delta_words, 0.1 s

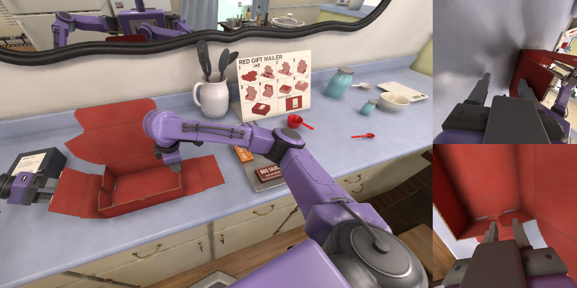R -145 472 356, -6 98 19, -30 -20 93, 34. L -476 499 257, 70 68 22, 65 -73 21, 62. Base. Camera 553, 0 72 69, 100 0 0

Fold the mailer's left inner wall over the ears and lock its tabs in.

R down 10 near 2 tipnear 1 open 3 L right 38 up 10 away 13 tipaway 2 tipright 7 open 8
